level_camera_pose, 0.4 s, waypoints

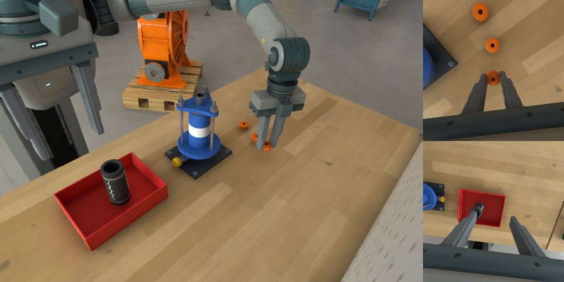R -204 276 310, 0 100 0, -70 0 -71, 74. L 180 490 553, 0 100 0, 95 0 31, 29. Camera 541, 3 66 75, 100 -5 0
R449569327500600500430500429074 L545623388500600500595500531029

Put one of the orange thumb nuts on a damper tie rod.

L540595387500600500541500591000
